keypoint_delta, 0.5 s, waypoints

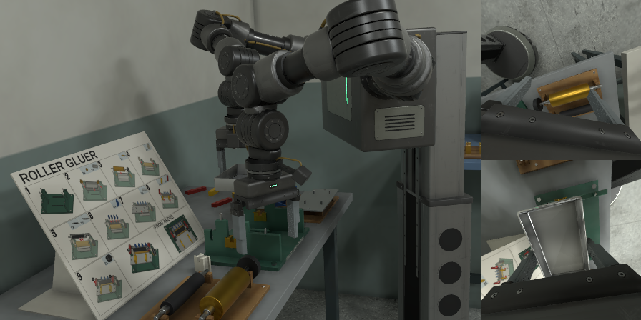R -20 338 1388, 0 100 1, 93 1 -36, 90. L 28 365 975, 0 100 0, -82 0 -57, 110. Base. Camera 527, -1 21 98, 100 7 0

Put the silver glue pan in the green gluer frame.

R508589476514501496490500500 L499500501 B500500500
